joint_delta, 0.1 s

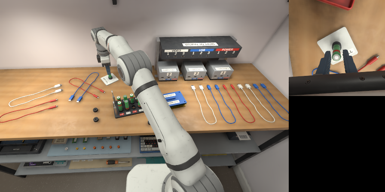R joints -30 55 46 0 79 107, 682 365 67, 1 0 -100, -97 -23 -1, 26. Torso joints 372. Base. Camera 3 149 582, 67 -1 -74, -1 -100 0

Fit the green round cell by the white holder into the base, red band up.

R500500500500500500487
